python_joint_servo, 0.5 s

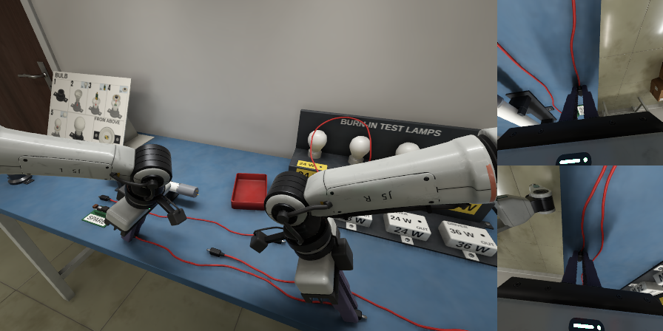R joints 108 4 -119 95 -73 92 -1, 389 -111 16, -6 -50 -86, 99 -12 0, 12. L joints 110 50 -125 109 -104 91 -40, 450 382 16, 6 50 -86, -99 13 0, 12. Torso joints 264. Base. Camera 156 20 453, 82 19 -55, 22 -97 0
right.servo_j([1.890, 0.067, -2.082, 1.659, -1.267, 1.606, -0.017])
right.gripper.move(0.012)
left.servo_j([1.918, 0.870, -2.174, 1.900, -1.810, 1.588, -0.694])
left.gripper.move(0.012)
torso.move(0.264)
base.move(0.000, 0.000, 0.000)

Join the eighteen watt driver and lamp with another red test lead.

right.servo_j([1.937, 0.103, -2.050, 1.687, -1.248, 1.621, -0.006])
right.gripper.move(0.000)
left.servo_j([1.963, 0.890, -2.142, 1.909, -1.758, 1.622, -0.718])
left.gripper.move(0.000)
